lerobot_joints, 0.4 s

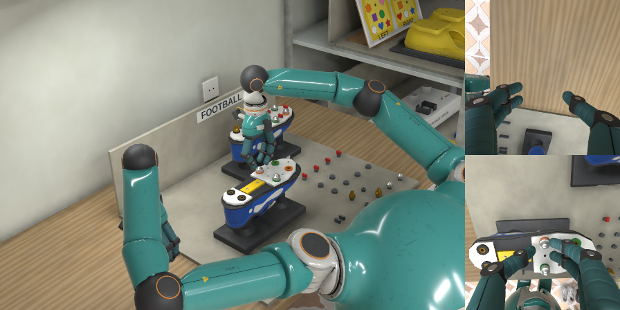R joints 144 28 -78 60 -69 102 -40, 528 71 189, 0 -1 -100, 29 -96 1, 21, tips 0 -19 145, 12 18 147, -12 18 146. L joints 141 122 -83 114 -68 112 49, 349 458 177, 0 -1 -100, 91 41 0, 62, tips 0 40 145, 12 -39 146, -12 -39 147. Torso joints 333. Base. Camera -741 850 1076, 76 -42 -50, -51 -86 -5
{"right_j1.pos": 144.0, "right_j2.pos": 27.5, "right_j3.pos": -78.0, "right_j4.pos": 60.5, "right_j5.pos": -69.4, "right_j6.pos": 102.2, "right_j7.pos": -39.9, "right_grip.pos": 16, "right_thumb_x.pos": 0.0, "right_thumb_y.pos": -19.3, "right_thumb_z.pos": 145.5, "right_index_x.pos": 11.5, "right_index_y.pos": 18.3, "right_index_z.pos": 146.7, "right_middle_x.pos": -11.5, "right_middle_y.pos": 18.3, "right_middle_z.pos": 146.4, "left_j1.pos": 141.4, "left_j2.pos": 122.5, "left_j3.pos": -82.9, "left_j4.pos": 113.7, "left_j5.pos": -67.7, "left_j6.pos": 112.1, "left_j7.pos": 49.0, "left_grip.pos": 49, "left_thumb_x.pos": 0.0, "left_thumb_y.pos": 40.4, "left_thumb_z.pos": 145.1, "left_index_x.pos": 11.5, "left_index_y.pos": -39.1, "left_index_z.pos": 146.4, "left_middle_x.pos": -11.5, "left_middle_y.pos": -38.9, "left_middle_z.pos": 146.6, "t1.pos": 332.9, "forward.pos": 0.0, "left.pos": 0.0, "turn_left.pos": 0.0}

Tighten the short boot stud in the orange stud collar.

{"right_j1.pos": 142.2, "right_j2.pos": 28.2, "right_j3.pos": -76.1, "right_j4.pos": 63.4, "right_j5.pos": -72.4, "right_j6.pos": 102.2, "right_j7.pos": -79.2, "right_grip.pos": 16, "right_thumb_x.pos": 0.0, "right_thumb_y.pos": -19.1, "right_thumb_z.pos": 145.5, "right_index_x.pos": 11.5, "right_index_y.pos": 18.2, "right_index_z.pos": 146.9, "right_middle_x.pos": -11.5, "right_middle_y.pos": 18.4, "right_middle_z.pos": 147.0, "left_j1.pos": 141.5, "left_j2.pos": 122.5, "left_j3.pos": -82.8, "left_j4.pos": 113.7, "left_j5.pos": -67.7, "left_j6.pos": 112.2, "left_j7.pos": 49.0, "left_grip.pos": 50, "left_thumb_x.pos": 0.0, "left_thumb_y.pos": 40.6, "left_thumb_z.pos": 145.1, "left_index_x.pos": 11.5, "left_index_y.pos": -39.4, "left_index_z.pos": 146.4, "left_middle_x.pos": -11.5, "left_middle_y.pos": -39.3, "left_middle_z.pos": 146.6, "t1.pos": 332.5, "forward.pos": 0.0, "left.pos": 0.1, "turn_left.pos": 0.0}
